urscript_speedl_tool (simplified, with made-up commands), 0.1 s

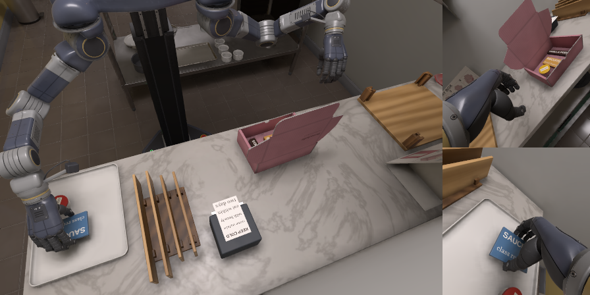R -415 697 172, 1 100 -2, 34 -2 -94, 69, tips 15 -3 125, 21 81 125, 4 82 125, -13 79 121, -28 78 109. L 383 559 694, 0 99 -17, 1 17 99, 42, tips 15 -18 124, 21 -75 126, 4 -76 125, -13 -76 122, -27 -78 109. Base. Camera 1567, 2 83 55, 100 -3 0

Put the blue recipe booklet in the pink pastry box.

right: speedl(in_tool([0.173, -0.013, -0.187, 0.01, 0.00, -0.27]), a=5)
right: rq_move(110)
right: set_thumb([0.000, 0.000, 0.000])
right: set_index([0.000, 0.000, 0.000])
right: set_middle([0.000, 0.000, 0.000])
right: set_ring([0.000, 0.000, 0.000])
right: set_little([0.000, 0.000, 0.000])
left: speedl(in_tool([0.000, 0.000, 0.000, 0.00, 0.00, 0.00]), a=5)
left: rq_move(144)
left: set_thumb([0.000, 0.000, 0.000])
left: set_index([0.000, 0.000, 0.000])
left: set_middle([0.000, 0.000, 0.000])
left: set_ring([0.000, 0.000, 0.000])
left: set_little([0.000, 0.000, 0.000])
set_base([0.000, 0.000, 0.00])
